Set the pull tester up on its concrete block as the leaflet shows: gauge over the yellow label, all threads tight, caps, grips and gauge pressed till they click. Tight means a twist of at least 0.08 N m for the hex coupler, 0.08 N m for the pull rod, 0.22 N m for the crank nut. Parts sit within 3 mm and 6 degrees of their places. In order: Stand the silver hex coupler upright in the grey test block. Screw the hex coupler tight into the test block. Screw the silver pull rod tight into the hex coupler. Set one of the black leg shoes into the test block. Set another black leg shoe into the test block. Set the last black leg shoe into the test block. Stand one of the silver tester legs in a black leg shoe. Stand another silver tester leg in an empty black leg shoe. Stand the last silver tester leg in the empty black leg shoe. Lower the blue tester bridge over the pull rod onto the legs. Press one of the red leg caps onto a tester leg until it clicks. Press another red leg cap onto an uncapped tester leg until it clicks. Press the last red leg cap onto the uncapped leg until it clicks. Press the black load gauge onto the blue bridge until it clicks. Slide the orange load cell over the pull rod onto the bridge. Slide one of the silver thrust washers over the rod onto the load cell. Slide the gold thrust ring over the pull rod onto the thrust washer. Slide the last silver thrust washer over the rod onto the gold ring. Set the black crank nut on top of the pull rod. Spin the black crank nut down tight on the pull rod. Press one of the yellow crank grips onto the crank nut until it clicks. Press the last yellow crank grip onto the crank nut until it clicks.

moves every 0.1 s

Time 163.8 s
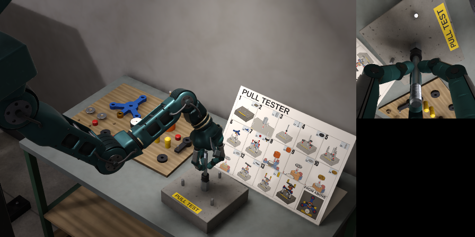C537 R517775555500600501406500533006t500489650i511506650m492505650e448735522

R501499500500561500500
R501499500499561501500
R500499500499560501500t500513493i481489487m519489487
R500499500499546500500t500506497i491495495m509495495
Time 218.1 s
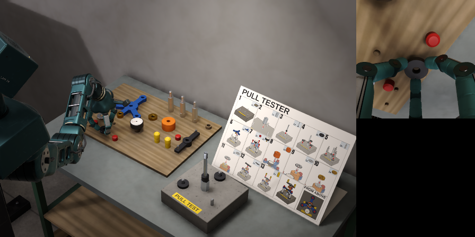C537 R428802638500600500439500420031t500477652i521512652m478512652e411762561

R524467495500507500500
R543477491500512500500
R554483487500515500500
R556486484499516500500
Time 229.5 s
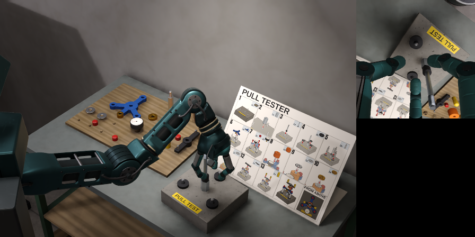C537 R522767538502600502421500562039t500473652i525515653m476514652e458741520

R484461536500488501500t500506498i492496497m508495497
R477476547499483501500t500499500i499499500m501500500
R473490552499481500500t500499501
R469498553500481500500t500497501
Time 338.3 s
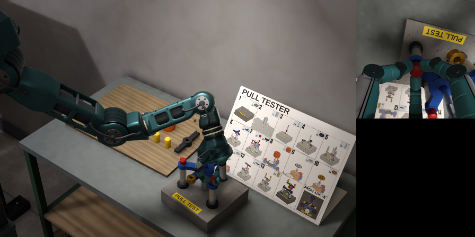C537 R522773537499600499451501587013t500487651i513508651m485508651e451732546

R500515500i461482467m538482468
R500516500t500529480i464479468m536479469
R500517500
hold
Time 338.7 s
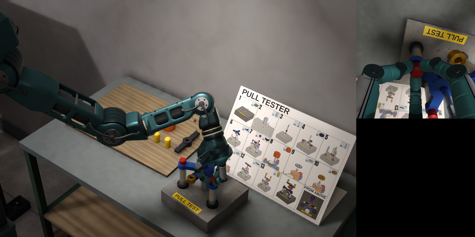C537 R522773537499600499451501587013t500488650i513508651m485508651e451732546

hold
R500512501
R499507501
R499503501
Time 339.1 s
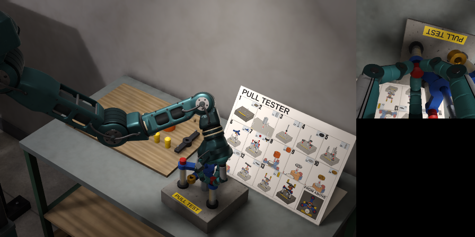C537 R522773537498600499451501587013t500488650i513508651m485509651e451732546

R499500501
R499500500
hold
hold
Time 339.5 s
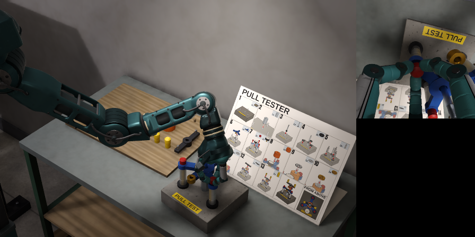C537 R522773537498600499451500587013t500488650i513508651m485509651e451732546

Rt500515492i479488487m521488488
Rt500501500i499500500m501500500
Rt500499500i501500500m499500500
Rt500499499m499500499
Rt500499499i501501499m499500499
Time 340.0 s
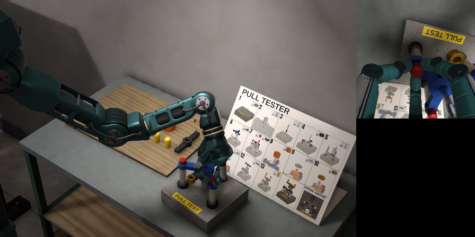C537 R522773537498600499451500587018t500485651i515509652m483510652e451732546

Rt500498499i502501499m499501499
Rt500497500i503502500m497502500
Rt500496500
Rm499501500
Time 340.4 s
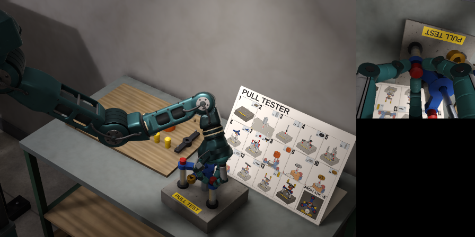C537 R522773537497600499451500587024t500482650i518510652m481511651e451732546

Rt500497501i502501500m500500501
R501494501t500497502
R501485501t500497502i502501501m500500501
R500481509500499500500
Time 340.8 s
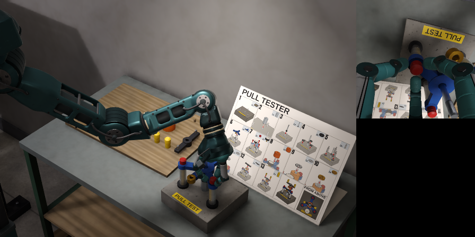C537 R522771537498600499451500587028t500478652i519511652m480511652e452731547

R497485523500497500500t500499500
R495491539500494500500t500494500i505503500m495503500
R492499552500491500500t500488500i509505500m490506500
R490505559500490500500t500484500i513508500m486508500
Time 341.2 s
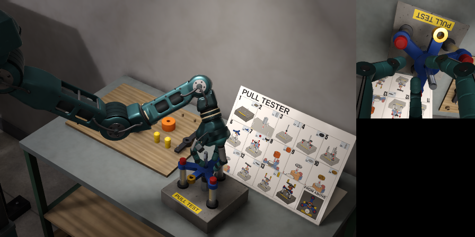C537 R520767551498600498444500583039t500472652i524514653m476514652e451731554

R487507560500490500500t500487500i511506500
R484507558500490500500t500493500m493504500
R481507557501490500500
R478506556501490500500
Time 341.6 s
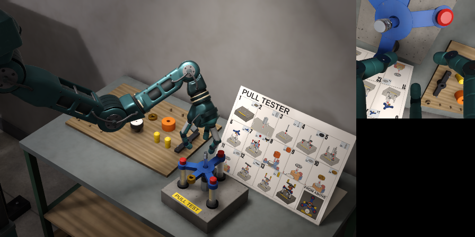C537 R515769573498600498434501575063t500460652i534520653m466520653e445733566

R476506555501490500500
R473507554501490499500
R470507553501490500500
R468506551501490500500
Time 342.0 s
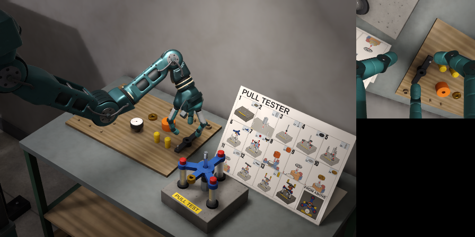C537 R503772599499600498422501563064t500460653i535520653m465520653e437735576

R466506549501490500500
R463507548501490500500
R461507546501490500500
R459507544501489500500
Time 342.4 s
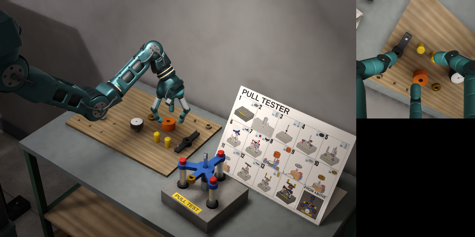C537 R490775617500600499415500553064t500460653i535520653m465520653e428737584

R456507542500489500500
R454507539500490500500
R453508537501490500500
R457515532501490501500
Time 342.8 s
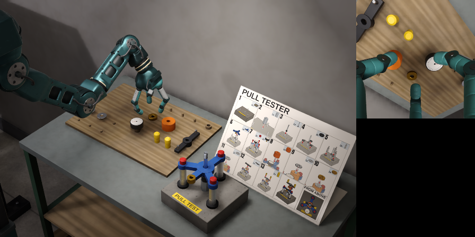C537 R468778636501600499407501537064t500460653i535520653m465520653e417739590

R463527524501492501500
R475532515501495500500
R488529507
R497520502
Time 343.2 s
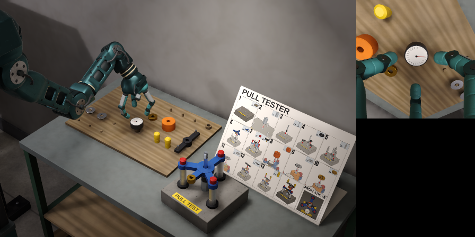C537 R457790643501600500404501530064t500460653i535520653m465520653e411742590

R500509500
hold
hold
R500506500
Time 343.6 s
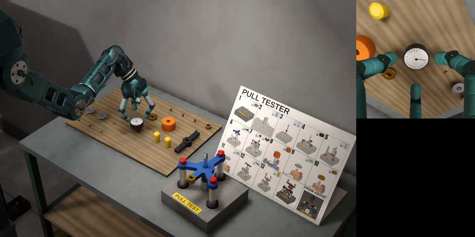C537 R457792643500600501404500530064t500460653i535520653m465520653e410742590

R500513499499499501500
R500518499
R500519500
R500518500
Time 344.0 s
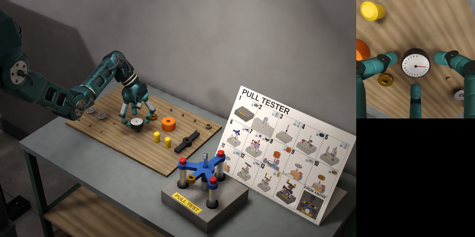C537 R457798643499600499404500529064t500460653i535520653m465520653e410742590

R500515500
R500508500
hold
hold
Rt500503500i497498500m503498500
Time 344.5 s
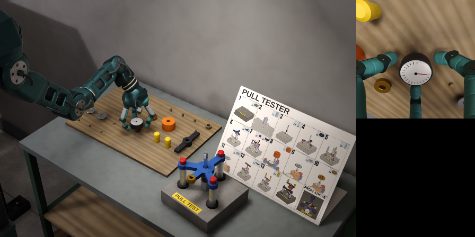C537 R457803643500600500404500529064t500460653i535520653m465520653e410742590

Rt500505500i495497500m505497500
Rt500505500
Rt500505500i495497500m505497500
Rt500505500i495497500m505497500
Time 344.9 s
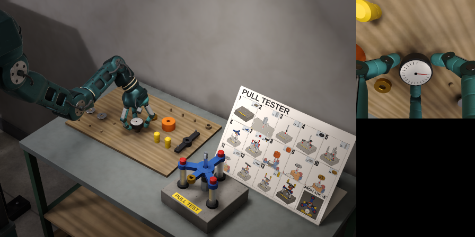C537 R457803643500600500404500529052t500465652i530517653m470517653e410742590

Rt500505500i495497500
Rt500505500i498499500m505497500
Rt500506498i492495497m507496497
Rt500519492i476486488m523487488
Rt500530485i463479476m536479476
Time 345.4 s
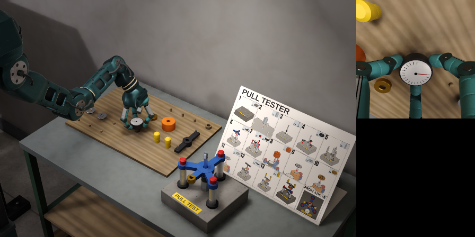C537 R457803643500600500404500529044t500469652i527515652m474515652e410743590

Rt500533482i460477471m539477472
Ri461477473
Rm539478473
Rt500532483
hold
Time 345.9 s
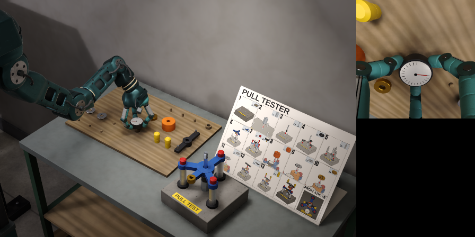C537 R457803643500600500404500529043t500471652i526515652m474515652e410743590

R500498500
R500490500
R500481500
R500473500
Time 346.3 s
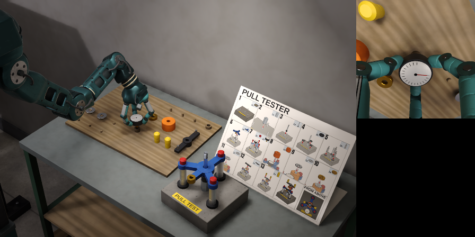C537 R457798643500600500404500529043t500471652i526515652m474515652e410743590

R500466500
R500458500
R501451500
R503446498
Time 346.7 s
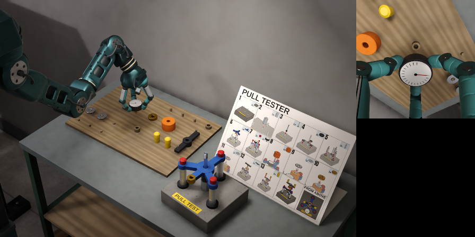C537 R457779643500600500404500529042t500471652i526515652m474515652e411741591

R508445494
R520452484500501500500
R531464473
R538480464499502501500
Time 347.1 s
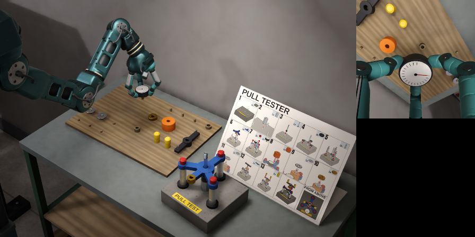C537 R466761635500600500405500530042t500471652i526515652m475515652e418737593

R541491459
R541496456500502500500
R538497454
R535497452500502499500
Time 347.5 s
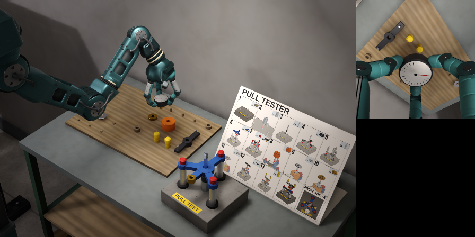C537 R483760617499600500405499532042t500471652i526515652m475515652e427738584

R532497450
R530497448500502500500
R528497447500502500500
R525497446499502500500
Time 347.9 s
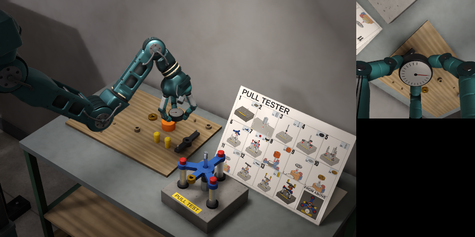C537 R496759595499600500406499535042t500471652i526515652m475515652e434739573

R522497445499502499500
R519497444500502499500
R516497443500502500500
R513497442500502500500
